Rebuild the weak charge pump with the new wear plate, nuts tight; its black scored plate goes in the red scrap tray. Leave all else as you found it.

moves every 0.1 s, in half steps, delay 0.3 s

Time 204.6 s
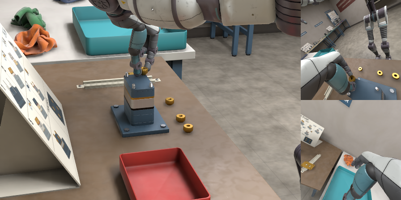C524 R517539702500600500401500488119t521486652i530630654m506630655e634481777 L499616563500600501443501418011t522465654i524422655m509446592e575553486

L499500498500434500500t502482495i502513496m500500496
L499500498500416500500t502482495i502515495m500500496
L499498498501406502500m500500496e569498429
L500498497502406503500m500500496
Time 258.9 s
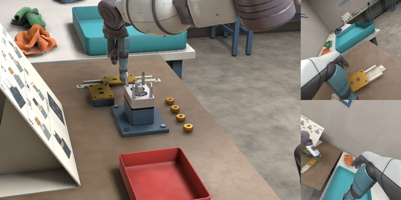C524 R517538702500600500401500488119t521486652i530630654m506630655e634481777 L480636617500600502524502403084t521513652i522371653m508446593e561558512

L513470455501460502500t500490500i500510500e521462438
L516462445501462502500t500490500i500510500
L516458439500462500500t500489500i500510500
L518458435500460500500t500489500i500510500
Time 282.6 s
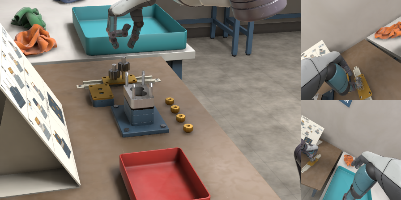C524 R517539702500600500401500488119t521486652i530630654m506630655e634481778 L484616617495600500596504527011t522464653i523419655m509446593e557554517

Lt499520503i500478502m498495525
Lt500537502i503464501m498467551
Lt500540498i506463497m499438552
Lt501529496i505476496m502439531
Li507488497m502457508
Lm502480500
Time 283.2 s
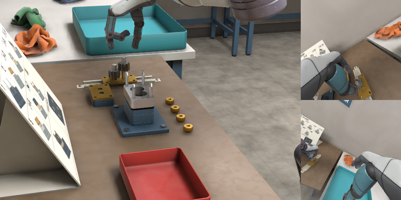C524 R517538702500600500401500488119t521486652i530630654m506630655e634481778 L484616617495600500596504527047t521485656i524396658m507439624e557554517

Li504496499
Lm500497500
L500500497t500494501i500503501m500503500
L502498486t500490501i500506501m500507500
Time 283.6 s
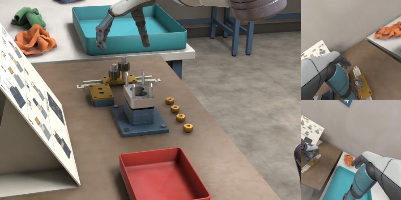C524 R517538702500600500401500488119t521486652i530630654m506630655e634481778 L484616617495600500596504527119t522513652i533371654m509372654e557554517

L505494471t499488501i500509501m500510500
L508492455t499489500i500509500m500511500
L512490437499502498500t500490500i500509499m500511500e523486444
L514488421t500495500i500510500m500511500e530480428
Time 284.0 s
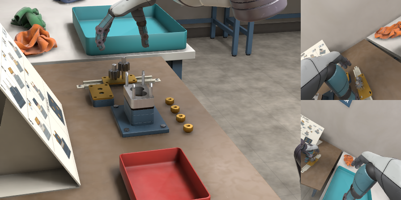C524 R517539702500600500401500488119t521486652i530630654m506630655e634481778 L484616615495600500596505527109t522505653i533376655m509376654e558554514

L516482407t500496500i500504500m500505500e537478418
L520484401i500504500m500503500e545482414
L518482400t500495500i500501500e549480414
L518484400500502497500t500501500i500499500e553478418
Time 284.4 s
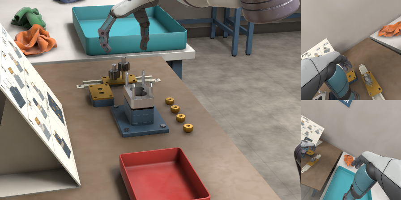C524 R517538702500600499401500488119t521486652i530630654m506630655e634481778 L486614604495600500596505526087t522495653i533387655m509388654e562552505

L520490398t499500500i500502500m500501500e557480420
L517490398t500501500e560478423
L518494400e562480427
L520500401e564482433
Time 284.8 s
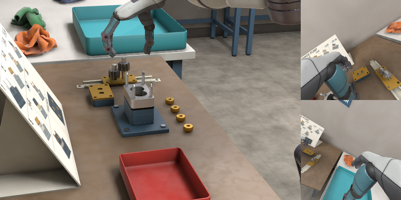C524 R517539702500600499401500488119t521486652i530630654m506630655e634482778 L491611581496600500597504525082t521492653i533389655m509391654e575547483

L517504408499502498500
L514512423
L510520447
L505524474
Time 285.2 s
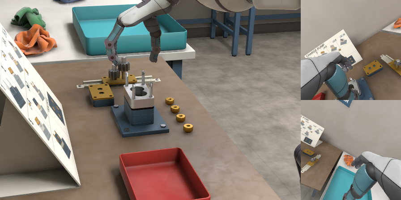C524 R517538702500600499401500488119t521486652i530630654m506630655e634482778 L495610560497600500597503525080t521492653i533392655m509392654e588543469

L501522492499500498500
L500516500
L498506501
hold
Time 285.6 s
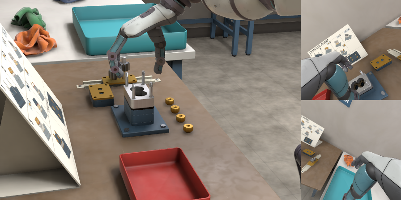C524 R517538702500600500401500488119t521486652i530630654m506630655e634481778 L496613551497600500597503524080t521492653i533392655m509392654e594544465

hold
hold
hold
L500512500
L500526500e500506503
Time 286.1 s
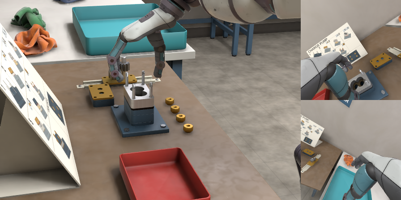C524 R517538702500600500401500488119t521486652i530630654m506630655e634481778 L496615551498600499597502524080t521492653i533392655m509392654e593545466

L502542499e500512503
L500546500e501516504
L502546499
L500534500t500499500i500501500m500502500
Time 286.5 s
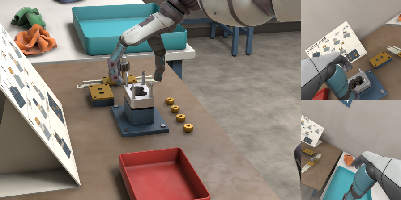C524 R517538702500600500401500488119t521486652i530630654m506630655e634481778 L496619551498600499597502524080t521492653i533392655m509392654e593546466

L500526500t500495500i500505500m500505500
L500516500m500505500
L500506500t500495500i500505500m500505500
Lt500496500i500505500m500505500
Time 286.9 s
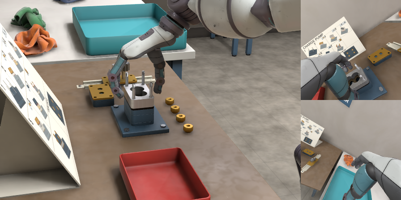C524 R517539702500600500401500488119t521486652i530630654m506630655e634481778 L496627551498600499597502524077t521491653i533394655m509394654e593550467

Lt500496500i500505500m500505500
Lt500496500i500505500m500505500
Lt500496500i500505500m500505500
Lt500496500i500505500m500505500
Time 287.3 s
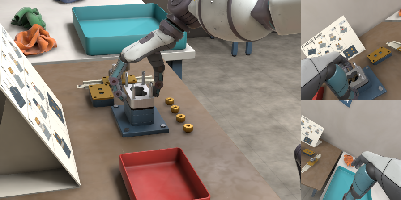C524 R517538702500600500401500488119t521486652i530630654m506630655e634481778 L496628551498600499597502524064t521485653i533400655m509400655e594550467

Lt500496500i500505500m501500500
Lt500492499m500504499
Lt502473495i499513498m499513496
Lt504455487i498522495m499522493
Lt505451484i498525494m499524492
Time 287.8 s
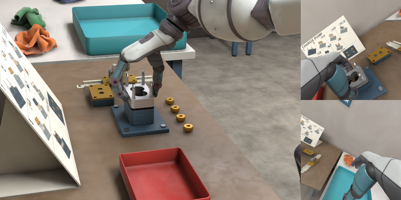C524 R517538702500600500401500488119t521486652i530630654m506630655e634481778 L497628551498600499597502524054t521480653i533405655m509405654e594550467

L500494500t505450483i498527493m499526491
L500488500
L500476500
L500466500
L500454500e499476493
L500446500e498472491
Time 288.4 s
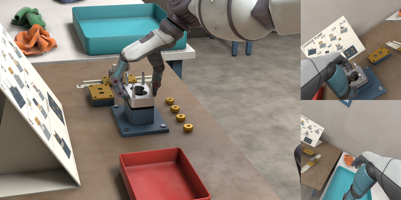C524 R517538702500600500401500488119t521486652i530630654m506630655e634481778 L497627551498600499597502524053t522479653i534406655m509405654e594549467

L500436500e498468491
L501434504e495472494
L499436528e481476508
L499452557e463488524
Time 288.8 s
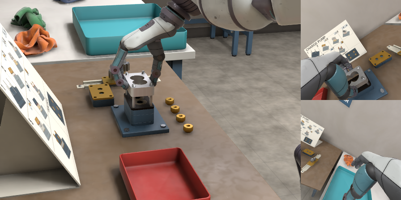C524 R517538702500600500401500488119t521486652i530630654m506630655e634481778 L496617551497600499597503524053t521479653i534406655m509405654e594544465

L497472584e447502543
L496494596e439514558
L495506605e436518565
L495508605e437520569
